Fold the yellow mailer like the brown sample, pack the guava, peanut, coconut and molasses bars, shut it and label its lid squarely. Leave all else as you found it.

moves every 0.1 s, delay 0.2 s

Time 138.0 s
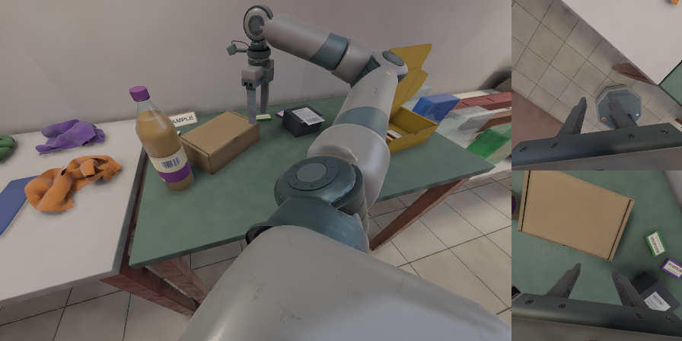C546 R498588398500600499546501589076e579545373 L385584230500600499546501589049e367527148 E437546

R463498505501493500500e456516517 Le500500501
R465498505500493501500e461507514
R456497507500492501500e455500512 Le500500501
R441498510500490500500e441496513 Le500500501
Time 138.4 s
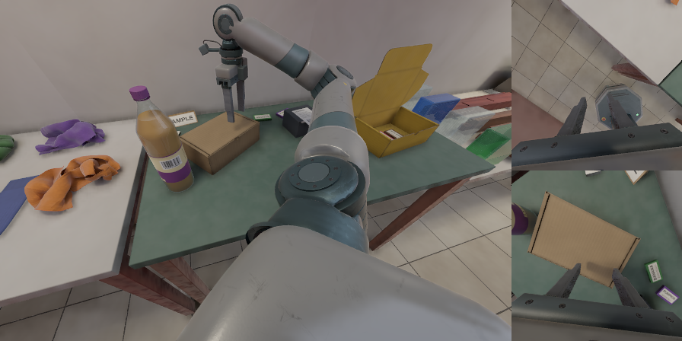C546 R480588401500600500536500593076e557556384 L386584230500600499546501589049e368527148 E437546

R428498512501488500500e431489512 Le500500501
R422497513501486500500e429480508 Le498504502
R422498513501486501500e428475503
R423498514502487501500e427475498
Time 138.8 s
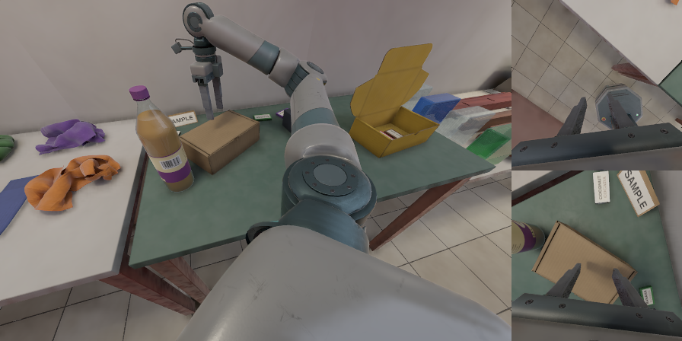C546 R458588405500600499524501597076e537555389 L385584230500600499546501589049e368526147 E437546

R424505513502488501500e428484493
R426515512502490501500e426493490
R432528509501493501500
R440538506
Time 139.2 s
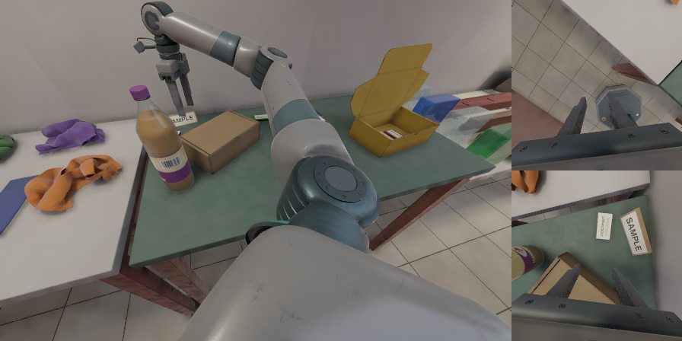C546 R430588411501600499507501600076e511546389 L386584230500600499546501589049e368527148 E437546

R452540504
R464535503
R477524502
hold
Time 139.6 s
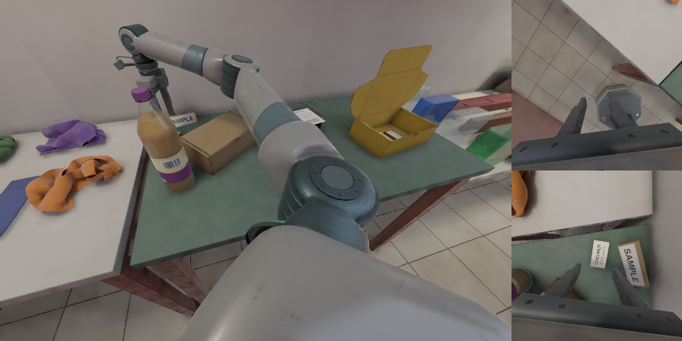C546 R409602413501600499503501600076e488550384 L386585230500600499546501589049e368528148 E437546

hold
R500500499
hold
R500500499500500500497
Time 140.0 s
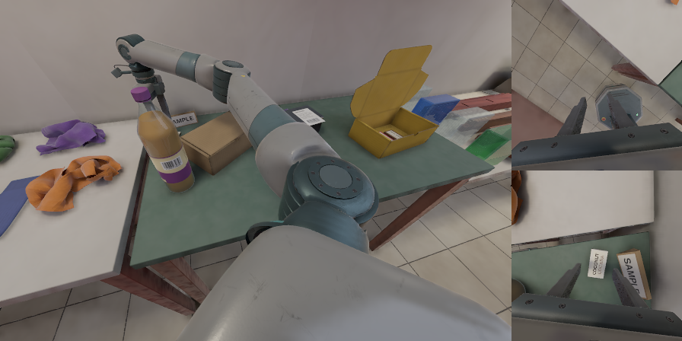C546 R404606414500600500503500600076e482552382 L386585230500600499546501589049e368528148 E437546

R501510499
R501527500
R502537501
R502536501500501500500
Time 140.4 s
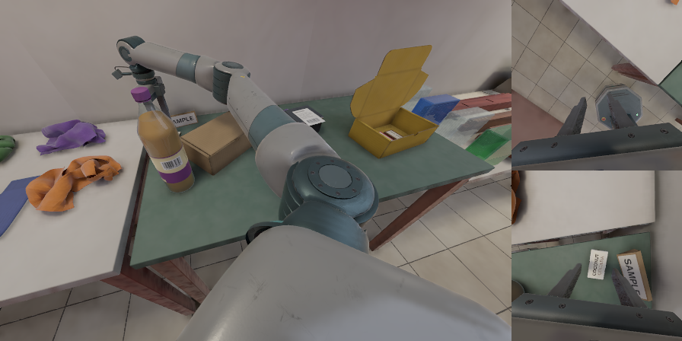C546 R404609414500600500503500600073e482553382 L386585230500600499546501589049e368528148 E437546

R501524501
R501511500
hold
R501499499500500501497
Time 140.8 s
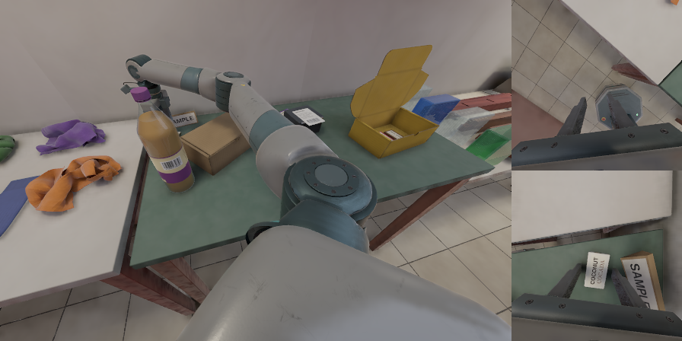C546 R404621415501600500504500600073e483559382 L386585230500600499546501589049e368528147 E437546

R501499499
hold
R501499499500500500497
hold
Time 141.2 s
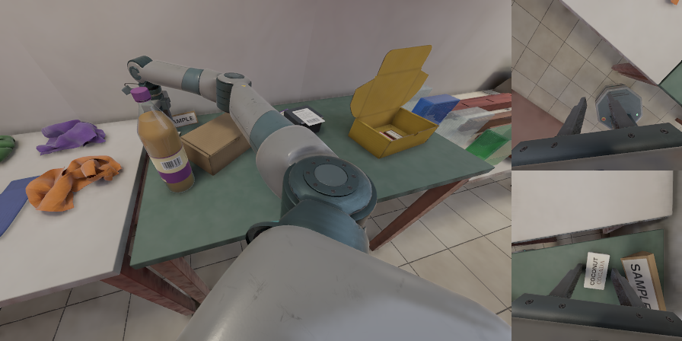C546 R404621415500600500504500600070e483560383 L386585230500600499546501589049e368528148 E437546

R501498499501500500497
hold
R501498499500500500497
hold
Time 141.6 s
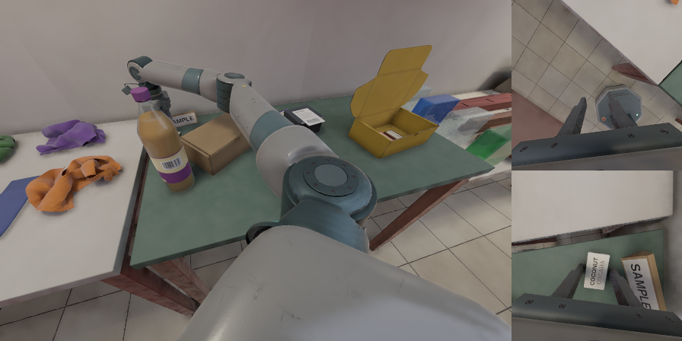C546 R404621415500600500504500600064e484560383 L386585230500600499546501589049e368528148 E437546

R500499499500500500497
hold
R501499499500500500497
hold
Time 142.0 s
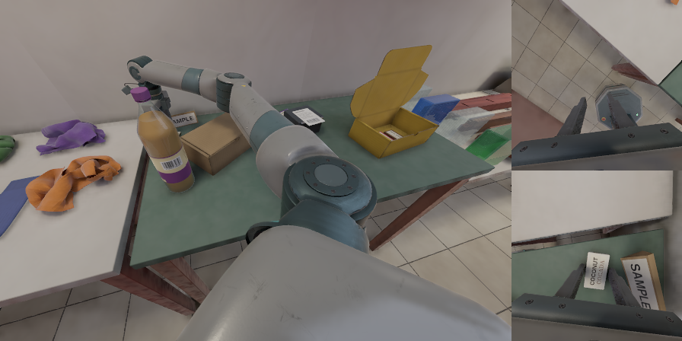C546 R404621415500600500504500600058e484560383 L386585230500600499546501589049e368528148 E437546

R501499498500500500497
hold
R501498499500500500497
hold
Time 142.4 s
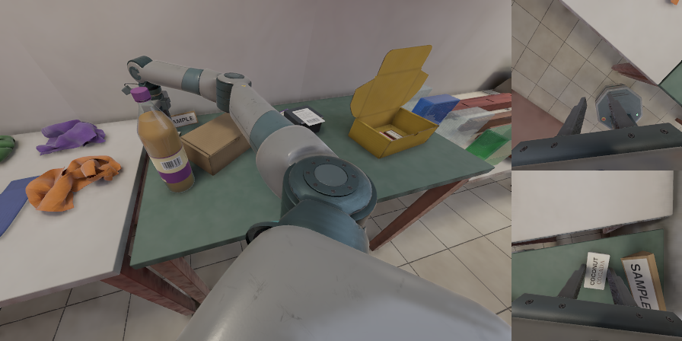C546 R404621415500600500504500600052e483560383 L386585230500600499546501589049e368528148 E437546

R501498499500500500497
R500499499
R500499499501500500497
hold
R501494499e498495499
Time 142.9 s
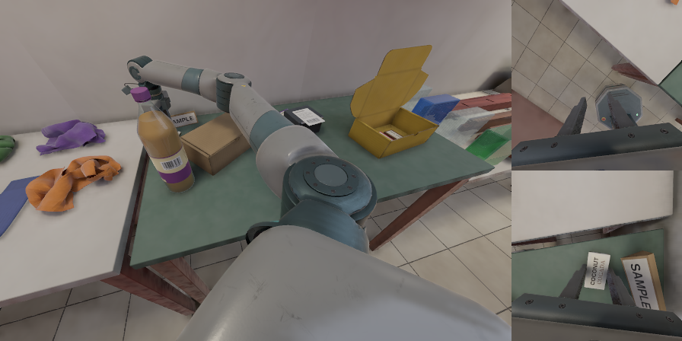C546 R404621415500600500504500600048e483560383 L386585230500600499546501589049e368528148 E437546

R501487499
R501476499
R501466498
R501470498
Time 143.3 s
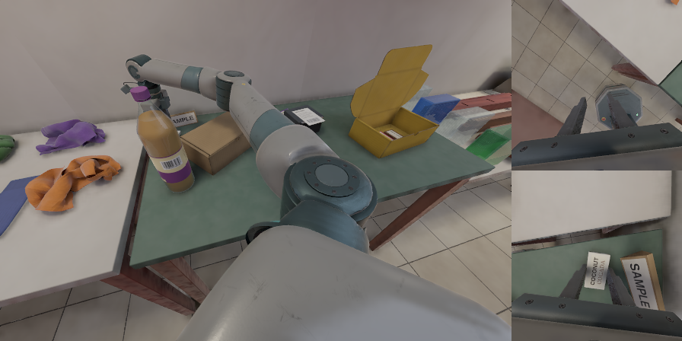C546 R404619415500600500504500600048e484558383 L386585230500600499546501589049e368527148 E437546

R501481499
hold
hold
hold
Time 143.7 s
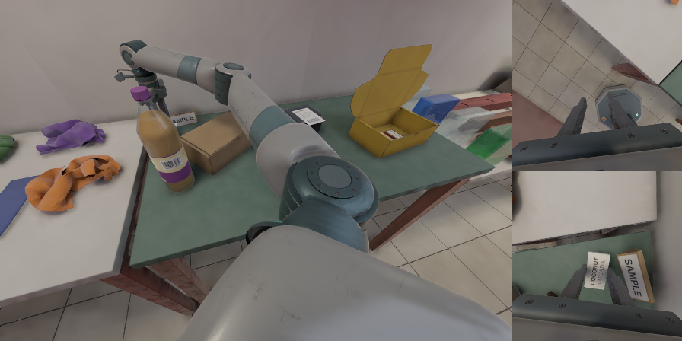C546 R404610415500600500504500600048e483554383 L386585230500600499546501589049e368527148 E437546

R501494498
R503473497
R509450496
R525440492500503500500e519473504
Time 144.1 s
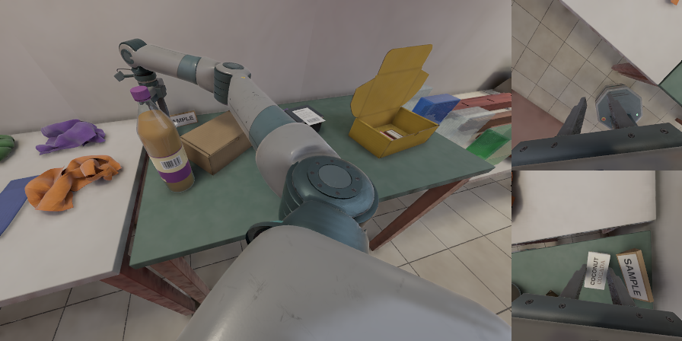C546 R404609415500600500504500600048e483553382 L386585230500600499546501589049e368527148 E437546

R543446489500506500500
R562466487499510500500
R573484485499511500500
R579496484499513500500
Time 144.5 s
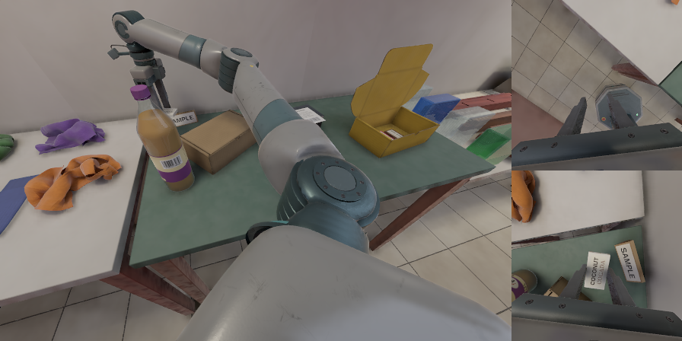C546 R412590413500600501507499600048e490544385 L386584230500600499546500589049e368527148 E437546

R581500483499513499500e579508508
R581500482499513499500
R581499482499513499500
R581499482499513499500
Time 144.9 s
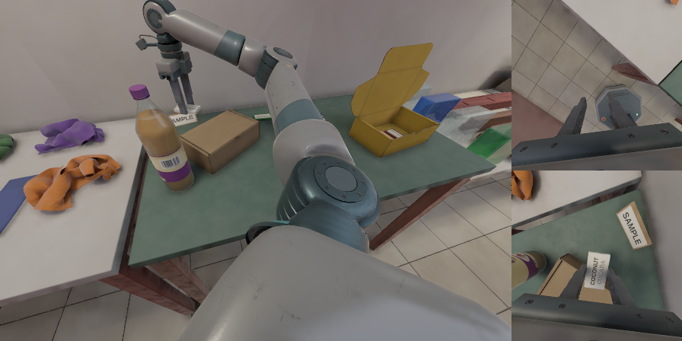C546 R435586408499600501520499598048e518547389 L386584230500600499546501589049e368527148 E437546

R581500483499513499500
R580500483499513499500
R580500482499513499500
R580499482499513500500
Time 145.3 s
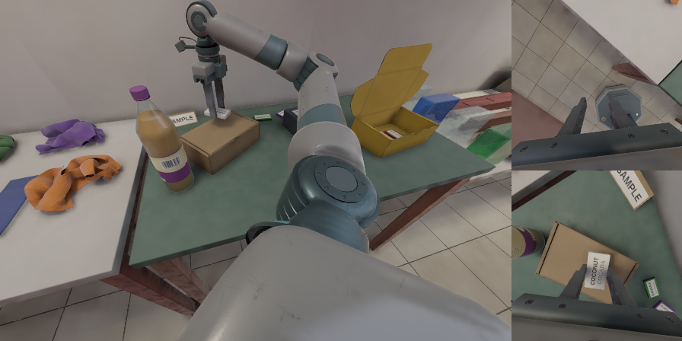C546 R464587402499600501536499593048e546550387 L386584230500600499546501589049e368527148 E437546

R581499482499513500500
R581499482499514499500
R581500482499514499500e567501455 Le499501501
R580500483499513499500e570487445
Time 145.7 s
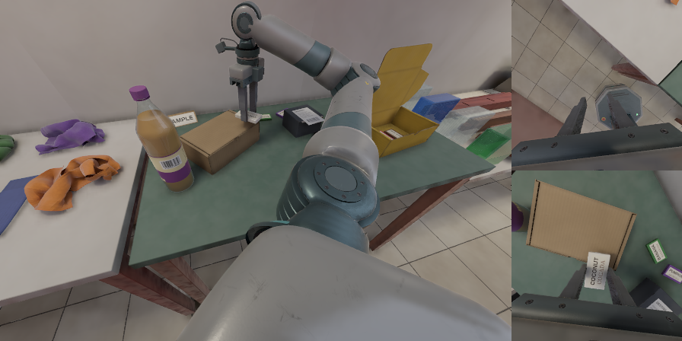C546 R493587396499600501550500586048e573554377 L386584230500600499546501589049e367527148 E437546

R581499483499513499500e571471434
R581498483499513499500e565456425
R580497483500513500500e557445416
R579497485500512500500e545446416
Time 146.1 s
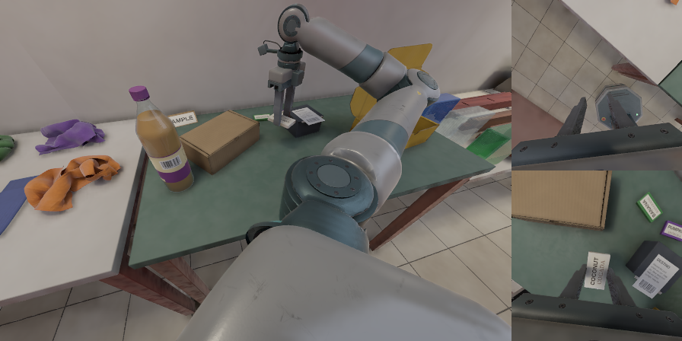C546 R526588389499600500566500575048e599551357 L385584230500600499546501589049e367528148 E437546

R580497489501512500500e534466425
R580498495500511499500
R580500501500511499500
R580501508500509499500
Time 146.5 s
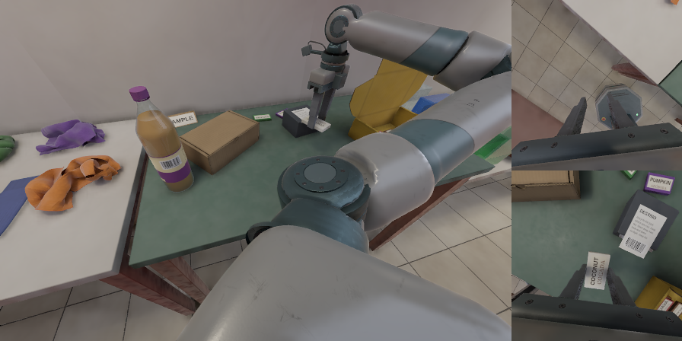C546 R555587385499600500577500564048e617534328 L385584230500600499546501589049e367528148 E437546

R580501514500508500500
R579501520500507499500e506510487
R578502524500506499500e502508498
R576503527500505499500
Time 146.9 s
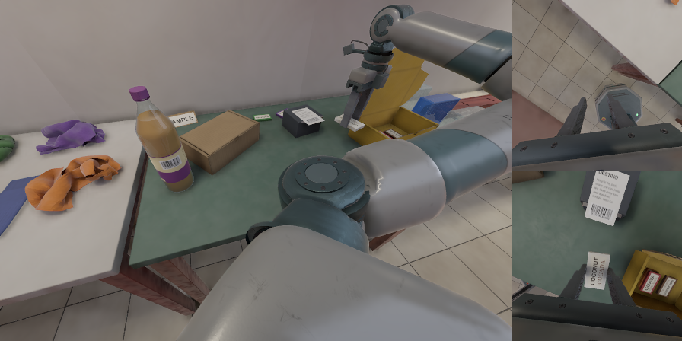C546 R580587386499600500583501555048e622534312 L385584230500600499546501589049e367528148 E437546

R575502527501505499500
R575502527501506498500
R575502527501506498500
R570502526500505498500
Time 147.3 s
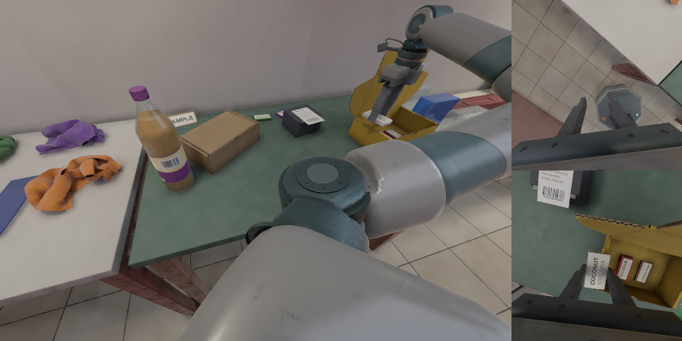C546 R612588396499600499588502548048e622536313 L385584230500600499546501589049e367528148 E437546

R565502525500504499500
R557512522500504499500
R548532519501504498500
R534549514
